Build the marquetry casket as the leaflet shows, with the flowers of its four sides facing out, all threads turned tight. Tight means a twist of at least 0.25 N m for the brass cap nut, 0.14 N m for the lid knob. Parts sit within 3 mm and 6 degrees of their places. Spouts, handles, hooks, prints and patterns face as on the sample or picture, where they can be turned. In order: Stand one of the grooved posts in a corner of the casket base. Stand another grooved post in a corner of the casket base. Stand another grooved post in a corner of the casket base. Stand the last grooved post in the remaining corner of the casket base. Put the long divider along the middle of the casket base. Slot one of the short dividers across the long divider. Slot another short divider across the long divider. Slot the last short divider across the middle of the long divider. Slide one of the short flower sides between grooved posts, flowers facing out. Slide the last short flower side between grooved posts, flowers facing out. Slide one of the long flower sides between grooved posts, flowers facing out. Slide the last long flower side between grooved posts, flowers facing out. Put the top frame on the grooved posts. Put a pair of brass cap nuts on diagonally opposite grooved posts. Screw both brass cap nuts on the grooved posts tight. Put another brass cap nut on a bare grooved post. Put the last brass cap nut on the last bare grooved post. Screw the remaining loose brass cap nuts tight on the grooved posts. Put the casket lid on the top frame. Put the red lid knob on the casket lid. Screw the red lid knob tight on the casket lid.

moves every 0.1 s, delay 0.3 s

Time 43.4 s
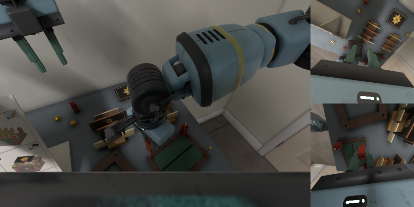C550 R500605298500600500430500572020e574530310 L447554320500600500580500561034e384507276 E500550

R500506500500507500500
R500504500500504500500
hold
hold
hold
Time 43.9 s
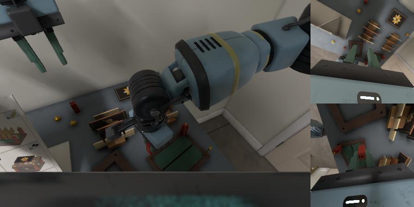C550 R500608298499600500438500579020e574532310 L447554320500600500580500561034e384507276 E500550

R500512500
R500525500
R500530499e494515503
R500529500e494514502
R500524500
R500518500
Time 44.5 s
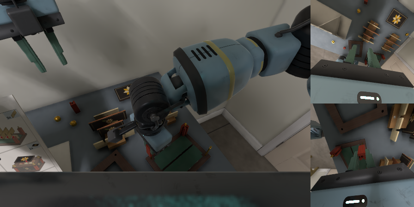C550 R500615298499600500438500579020e572537311 L447555320500600500580500561034e384507276 E500550

R500511500
R500506500
hold
hold
hold
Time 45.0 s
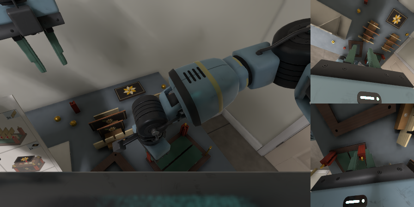C550 R500625298499600500438500579020e571541311 L447554320500600500580500561034e384507276 E500550

R500503500500500500514 L490522511500501500513
L479543521500502500500
L474553526500503500500
R499497501 L474551526500503500500e492523505
R500490500 L476552525500502500500e495521506
R501481500 L476552525501502500500e496522507
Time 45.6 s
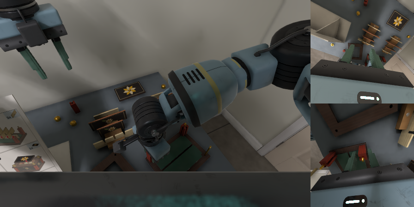C550 R500626298500600500438500579034e570542311 L442566326500600500581500559047e381516278 E500550

R500473500 L475552525501503500500
R500470500 L475551525501503500500
R500480500 L475551525500503500500
L476551525
L478547523501502501500e507519512
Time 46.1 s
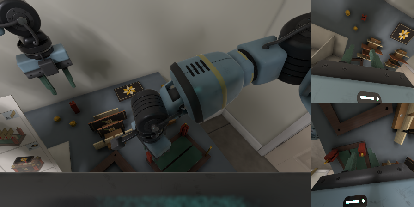C550 R499617298499600500438499579034e572535310 L429594339500600499584500555047e379528281 E500550

L482538519501502501500
L490521511
L497508504
hold
hold
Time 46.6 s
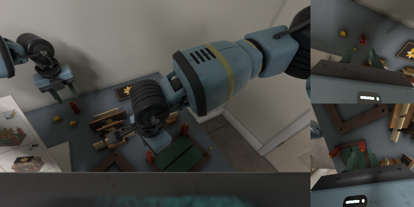C550 R500613298499600500438499579034e573535310 L418618351500600499586500551047e382538287 E500550

L501511501500498500500
L501521502500496500500
L501523501500496500500
L500518500501498500460
L500511500501500500460
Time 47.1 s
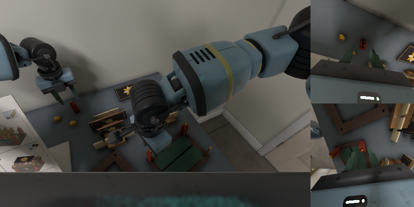C550 R500614298499600500438499579034e573535310 L418622352500600500585500553047e383540289 E500550

L500505500500500500460
hold
hold
hold
R524496508 L500492500
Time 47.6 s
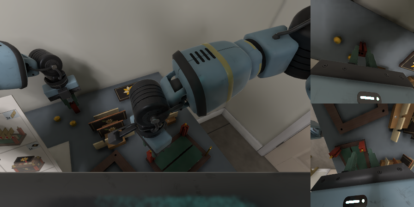C550 R500613298499600500438499579034e573535310 L418628352500600500583500555020e384543290 E500550

R549491516e552490490 L501482499
R561489519e562489484 L507472498
R560490518e560492479 L514470495
R558490518 L529475488
R557489519 L544480483500501500500
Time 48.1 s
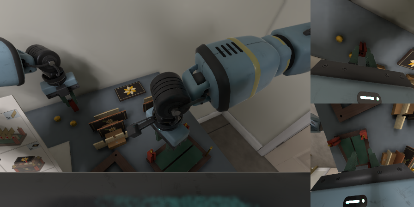C550 R516610303499600500438499579034e590532306 L419622352500600500583500555020e383539288 E500550

R558491518 L553484479e514485510
R559490518 L556484478e518484512
R559490518 L557484478499501499500e521486514
R556490518 L557485478e524488515
R546493515 L554487478500501500500e527488516
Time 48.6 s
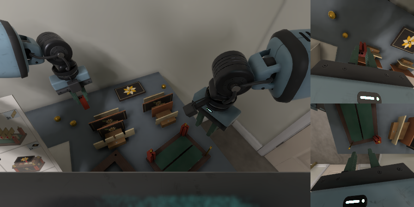C550 R548605313499600500438499579034e620531290 L442611342499600500584500554020e388532291 E500550

R533493512 L549486481e527488514
R518497506 L530492488
L510497496
hold
hold
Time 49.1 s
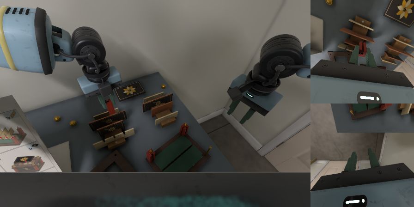C550 R570601320499600500438500579034e632533277 L467604332499600500585500553020e401526299 E500550

L500500500
hold
B499499501
B498495503
B496489507
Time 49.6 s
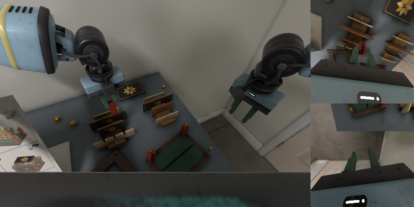C550 R570601320500600500438500579034e633532277 L467604332500600500585500553020e401526299 E500550

B494483511
B492478515
B490474517
B489470520
B488467522
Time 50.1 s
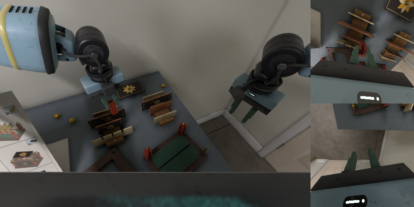C550 R570601320500600500438500579034e633532277 L467604332500600500585500553020e401526299 E500550

B487465523
B486463523
B486463524
B487464524
B488466522
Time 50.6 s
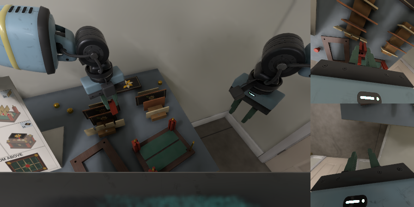C550 R570601320500600500438500579034e633532277 L467604332500600500585500553020e401526299 E500550

B488469520
B489472519
B491476516
B493481513
B495487509
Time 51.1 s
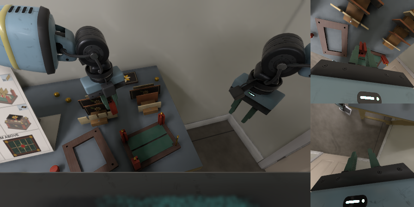C550 R570601320500600500438500579034e632532277 L467604332500600500585500553020e401526299 E500550

B497492505
hold
hold
hold
hold
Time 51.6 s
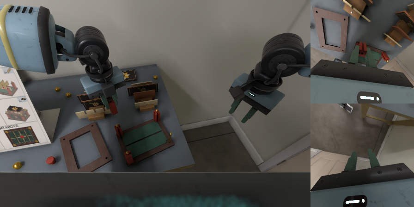C550 R570601320500600500438500579034e632532277 L467604332500600500585500553020e401526299 E500550

hold
L523491491
L545483482
L557483478
L558490477e545489513
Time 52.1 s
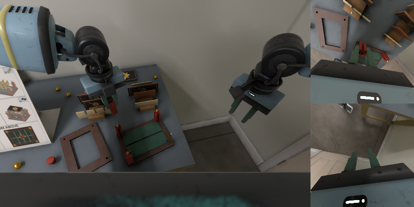C550 R570601320500600500438500579034e633532277 L471603330500600500585500553020e403525299 E500550

L557498477e549492512
L556504478
L555512478
L551516479
L535514486
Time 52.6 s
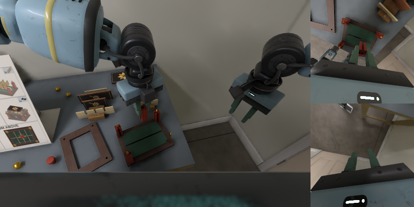C550 R570601320500600500438500579034e633532277 L501599318500600500585500553020e428521307 E500550

L517510493
L505505498
hold
hold
hold
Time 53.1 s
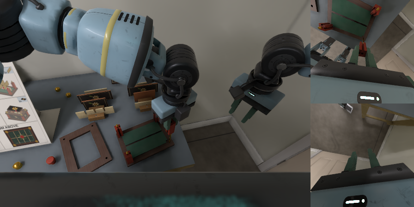C550 R570601320500600500438500579034e633532277 L517605311500600500585500553020e443525309 E500550

L502502502500501500500
L503505503500502500500
L502507502500504500500
L501507501500506500500
L501506500500507500500
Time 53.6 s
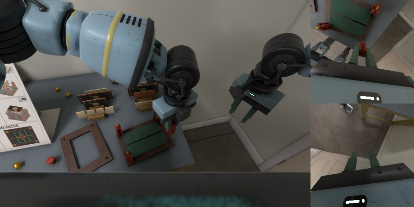C550 R570601320500600500438500579034e633532277 L517606312500600500585500552020e444526309 E500550

L500506500500508500500
L500504500
hold
hold
L500513500e504503501
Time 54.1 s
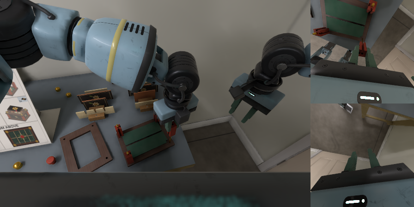C550 R570601320500600500438500579034e633532277 L518609312500600500591500542020e445528309 E500550

L500525500
L500531500
L500528500
L500524500
L500519500
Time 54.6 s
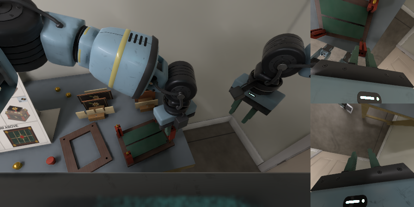C550 R570601320500600500438500579034e633532277 L518617311500600499591500542020e446532310 E500550

L500512500
L500506500
L500503500
hold
hold
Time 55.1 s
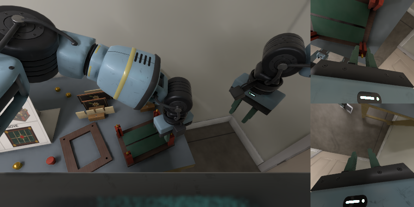C550 R570601320500600500438500579034e633532277 L518626312500600500591500542020e448537311 E500550

L500503500500500500514
hold
hold
hold
hold
hold
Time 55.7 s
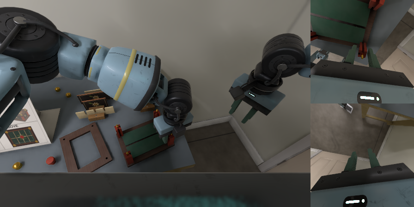C550 R570601320500600500438500579034e633532277 L518626311500600499591500542034e448537311 E500550

L500498500
L500491500
L499482501
L495473502500498500500
L487469505500494500493
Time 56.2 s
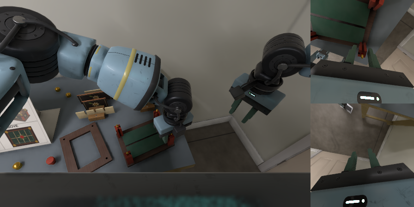C550 R570601320500600500438500579034e633532277 L518625311500600500591500542034e448536311 E500550

L472472512500485500500
L457478518500478500500e459481494
L448485522500474500500e453484492
L444490524500473500500e452489490
L443496524499472500500e453495488
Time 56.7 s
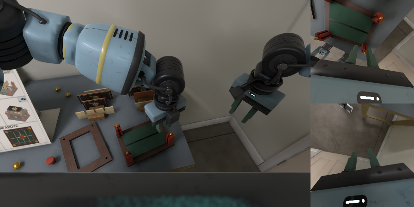C550 R570601320500600500438500579034e633532277 L506611317500600500580500559027e434527309 E500550

L443497524500472500500
L443499524500472501500
L443503524500472501500
L444506524500472500500
L445511523500472500500e470507486
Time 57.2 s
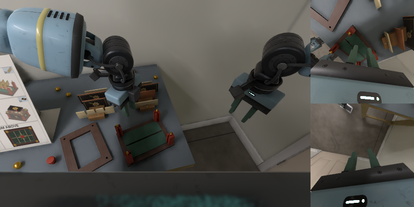C550 R570601320500600500438500579034e633532277 L476608330500600500540500592027e410524303 E500550

L446518523500472500500e476509489
L450521522500474501500
L464517515500482501500
L481509508501490500500
L493504503501496500500
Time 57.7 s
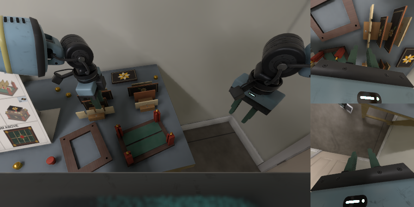C550 R570601320500600500438500579034e633532277 L447615342500600499489501599027e394529295 E500550

L498501501
hold
hold
L501511499e501509502
L502521499e501519504
L501527499499499500500e502520505
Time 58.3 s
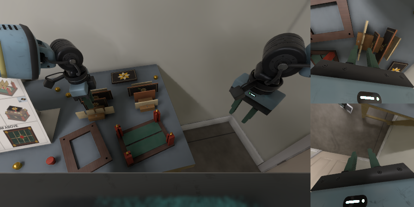C550 R570601320500600500438500579034e633532277 L442618345500600500480500598027e392531294 E500550

L500526500
L500519500
L500511500
L500505500
hold
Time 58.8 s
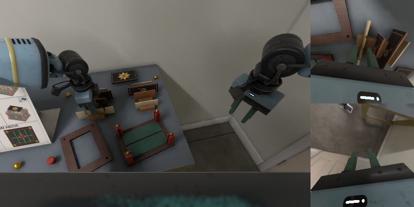C550 R570601320500600500438500579034e633532277 L442629345500600499479501598027e393539297 E500550

hold
L500500500500500500473
hold
hold
hold
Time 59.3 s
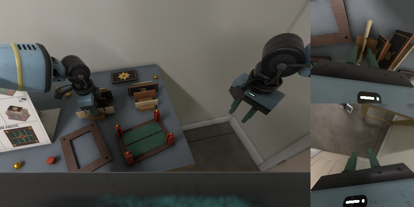C550 R570601320500600500438500579034e633532277 L442631345500600499479501598021e394540297 E500550

hold
hold
L500494500
L500488500
L500485500
L500485499
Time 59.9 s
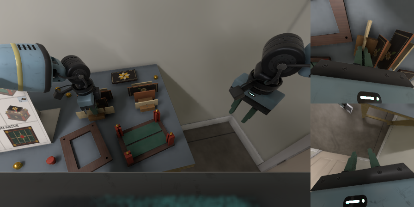C550 R570601320500600500438500579034e633532277 L442630345500600499479501598004e393539297 E500550

L504479498
L508472496500499500500
L516465492500498500500
L525461486500496500500
L534463482500495500500e512475502
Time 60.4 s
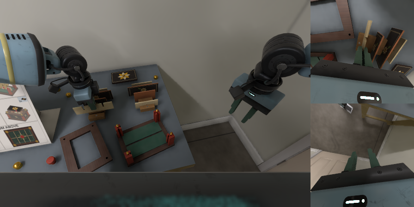C550 R570601320500600500438500579034e633532277 L444619344500600500479500598004e392534295 E500550

L541469478500494500500
L546480475500494500500
L550489473500494500500
L553499472500494500500
L553505472500494500500e540493516
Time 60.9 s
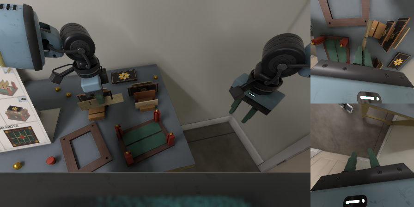C550 R570601320500600500438500579034e633532277 L462602333500600500470500595004e399523296 E500550

L549512473500495500500e541497515
L544517476500495499500e538503514
L533523482e531510512
L521527489500498500500e523513510
L510528496e515514507
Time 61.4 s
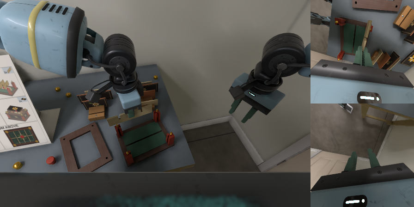C550 R570601320500600500438500579034e632532277 L489606319500600500460500592004e419520304 E500550

L502530498
L500528500
L499525500
L500515501
hold
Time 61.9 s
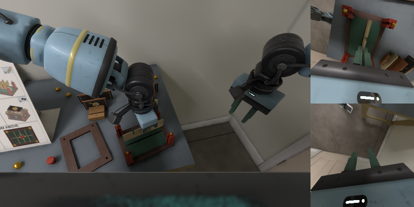C550 R570601320500600500438500579034e633532277 L495621315500600500458500591004e427529309 E500550

L500500500
hold
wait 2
L500505500
L500510500499499499500
L500510500
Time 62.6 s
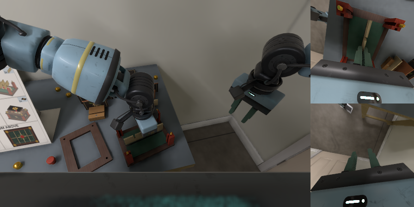C550 R570601320500600500438500579034e633532277 L495625316500600500458500591004e428531309 E500550

L499508501
L499507500
L500506500
L500504500
hold
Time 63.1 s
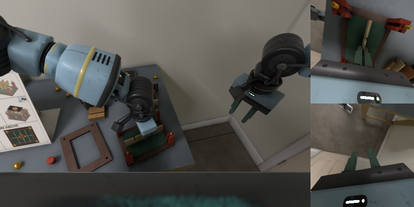C550 R570601320500600500438500579034e633532277 L495629316501600499458501591004e428534310 E500550

hold
hold
hold
L500504500500500500514
hold
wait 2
